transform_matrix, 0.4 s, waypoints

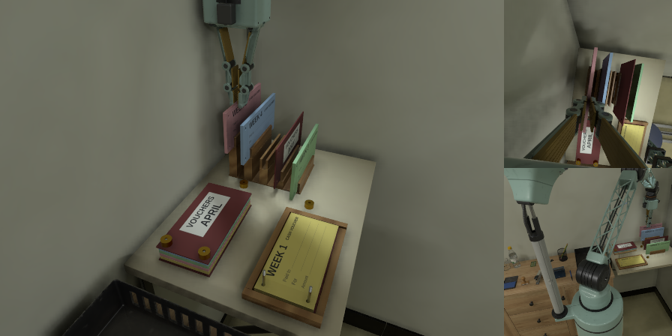R 745 -604 209, 0 0 -100, -100 -1 0, 7. Camera 423 61 510, 33 -76 -57, -92 -40 1
matrix: 0.009 -1.000 0.001 0.745 -1.000 -0.009 0.003 -0.604 -0.003 -0.001 -1.000 0.209; gripper: 0.007

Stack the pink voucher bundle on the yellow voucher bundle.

matrix: 0.010 -1.000 0.000 0.745 -1.000 -0.010 0.002 -0.592 -0.002 0.000 -1.000 0.223; gripper: 0.001
